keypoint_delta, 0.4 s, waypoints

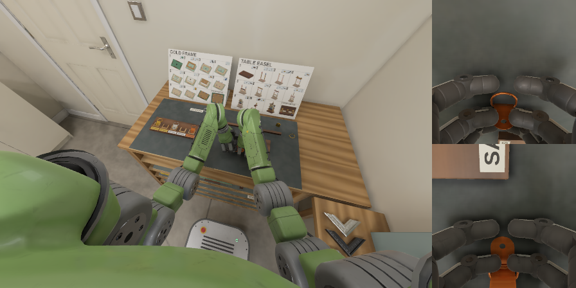R 149 680 413, 6 100 0, -22 1 -98, 7, tips 18 -11 131, 18 12 130, -18 10 128, -18 -11 128. L 88 664 427, 36 93 -8, 21 0 98, 12, tips 18 16 131, 18 -12 131, -18 -13 130, -18 13 131. Base. Camera 1509, 0 83 56, 100 0 0

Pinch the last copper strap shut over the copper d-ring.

R498510499502501502500500493t500499500i500500500m500504505r500498503 L515499497499501493502501508t500495500i500504500m500504500r500496500 B500500500
